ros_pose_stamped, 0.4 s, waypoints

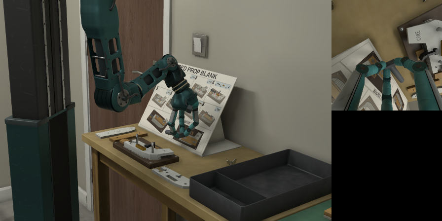R 257 296 77, -4 8 -100, -100 9 4, 17, tips 0 -10 152, 25 14 153, -11 6 155. Base. Camera 640 -1246 607, -27 92 -27, 96 28 1
pose: {position: {x: 0.2572, y: 0.2961, z: 0.0774}, orientation: {x: -0.675, y: 0.736, z: 0.041, w: 0.013}}
gripper: {position: 0.0175}
thumb: {thumb_x: 0.0000, thumb_y: -0.0104, thumb_z: 0.1522}
index: {index_x: 0.0246, index_y: 0.0142, index_z: 0.1527}
middle: {middle_x: -0.0106, middle_y: 0.0061, middle_z: 0.1546}
base: {forward: 0.0000, left: 0.0000, turn_left: 0.000}

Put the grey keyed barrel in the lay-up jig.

pose: {position: {x: 0.2576, y: 0.2971, z: 0.0801}, orientation: {x: -0.672, y: 0.739, z: 0.041, w: 0.013}}
gripper: {position: 0.0033}
thumb: {thumb_x: 0.0000, thumb_y: -0.0028, thumb_z: 0.1488}
index: {index_x: 0.0140, index_y: 0.0082, index_z: 0.1484}
middle: {middle_x: 0.0012, middle_y: -0.0007, middle_z: 0.1483}
